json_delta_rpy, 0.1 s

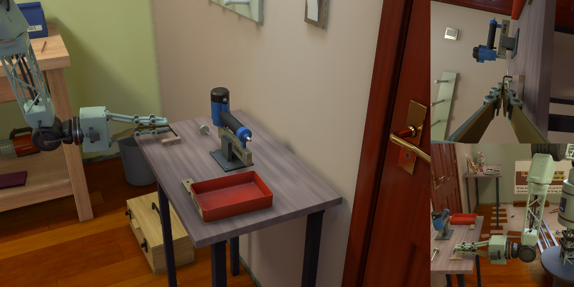R 838 552 53, 99 -15 -7, -7 0 -100, 4. Base. Camera 538 -681 672, 32 81 -48, 92 -38 -3

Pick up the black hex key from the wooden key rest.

{"arm": {"grip": 0.00}}
